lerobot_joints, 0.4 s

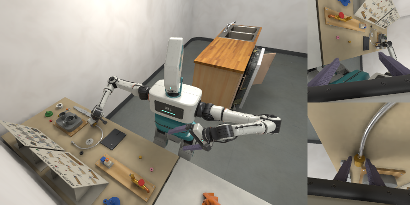R joints 86 97 -102 112 53 -91 -62, 295 -640 26, -8 -57 -82, 99 -15 0, 44. L joints -20 105 47 124 150 -63 48, 332 143 315, 8 -78 -63, 8 -62 78, 128. Torso joints 347. Base. Camera 825 302 1033, -65 -39 -65, -48 88 -5
{"right_j1.pos": 85.8, "right_j2.pos": 96.7, "right_j3.pos": -102.1, "right_j4.pos": 111.5, "right_j5.pos": 52.7, "right_j6.pos": -90.5, "right_j7.pos": -61.9, "right_grip.pos": 34, "left_j1.pos": -20.4, "left_j2.pos": 104.6, "left_j3.pos": 46.9, "left_j4.pos": 124.1, "left_j5.pos": 149.6, "left_j6.pos": -62.9, "left_j7.pos": 47.7, "left_grip.pos": 100, "t1.pos": 347.0, "forward.pos": 0.0, "left.pos": 0.0, "turn_left.pos": 0.0}

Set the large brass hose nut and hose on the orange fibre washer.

{"right_j1.pos": 85.2, "right_j2.pos": 96.4, "right_j3.pos": -102.5, "right_j4.pos": 111.2, "right_j5.pos": 52.3, "right_j6.pos": -89.6, "right_j7.pos": -61.2, "right_grip.pos": 3, "left_j1.pos": -20.4, "left_j2.pos": 104.6, "left_j3.pos": 46.9, "left_j4.pos": 124.1, "left_j5.pos": 149.6, "left_j6.pos": -62.9, "left_j7.pos": 47.7, "left_grip.pos": 100, "t1.pos": 347.0, "forward.pos": 0.0, "left.pos": 0.0, "turn_left.pos": 0.0}
